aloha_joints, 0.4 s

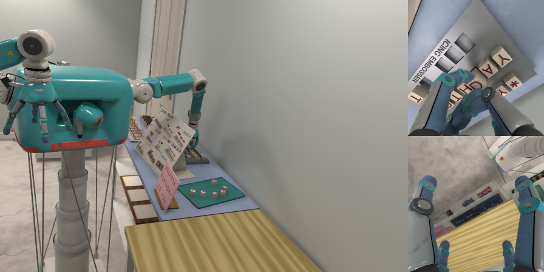R joints 92 52 -50 93 104 -115 -24, 442 -197 442, 0 0 -100, 0 100 0, 126, tips 0 -73 123, 72 0 123, 0 72 123, -72 0 123. L joints 3 104 -121 84 56 34 20, -122 717 47, 1 3 -100, -98 20 0, 0, tips 0 -24 80, 15 0 124, 0 5 97, -16 0 124. Torso joints 537. Base. Camera 1288 -327 759, -73 59 -34, 58 80 15
[0.049, 1.821, -2.108, 1.463, 0.984, 0.600, 0.356, 0.00, 0.000, -0.024, 0.080, 0.015, 0.000, 0.124, 0.000, 0.005, 0.097, -0.016, 0.000, 0.124, 1.601, 0.904, -0.868, 1.629, 1.808, -2.015, -0.420, 1.00, 0.000, -0.073, 0.123, 0.072, 0.000, 0.123, 0.000, 0.072, 0.123, -0.072, 0.000, 0.123, 0.537, 0.000, 0.000, 0.000]

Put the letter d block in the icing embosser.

[0.041, 1.791, -2.102, 1.444, 1.007, 0.597, 0.345, 0.00, 0.000, -0.024, 0.084, 0.002, 0.000, 0.117, 0.000, 0.012, 0.085, -0.001, 0.000, 0.117, 1.601, 0.904, -0.868, 1.629, 1.808, -2.015, -0.420, 1.00, 0.000, -0.073, 0.123, 0.072, 0.000, 0.123, 0.000, 0.072, 0.123, -0.072, 0.000, 0.123, 0.537, 0.000, 0.000, 0.000]
